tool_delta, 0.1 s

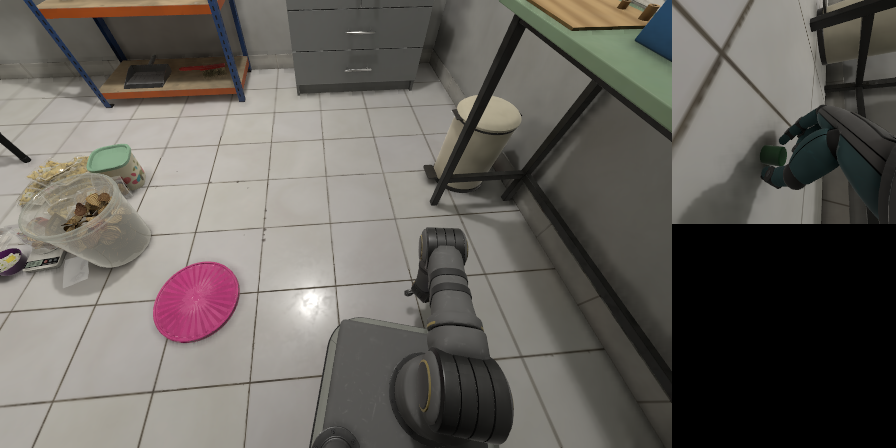R 399 957 361, 46 86 -22, 44 -1 90, 21, tips 12 16 104, 13 63 105, 5 36 62. Base. Head 10 55. Camera 976, 0 82 57, 100 0 0

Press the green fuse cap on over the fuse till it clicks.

R499499500500522501499t500500500i500499500m500500500 B500500500
